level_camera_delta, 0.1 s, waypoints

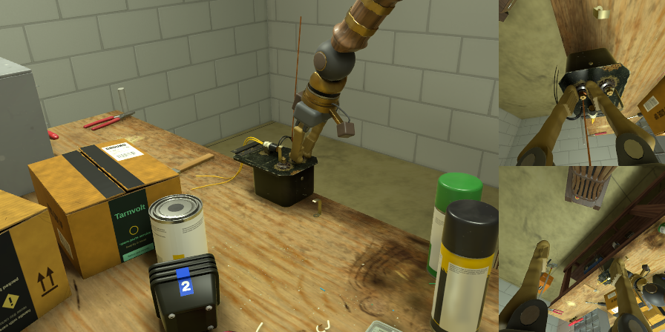R 369 88 1034, 0 100 0, -37 0 -93, 100. L 84 370 853, -26 93 24, -66 0 -75, 14. Camera 468, -3 42 91, 100 6 0

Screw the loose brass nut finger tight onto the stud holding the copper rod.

R499501501500500500500 L499499502500438500501
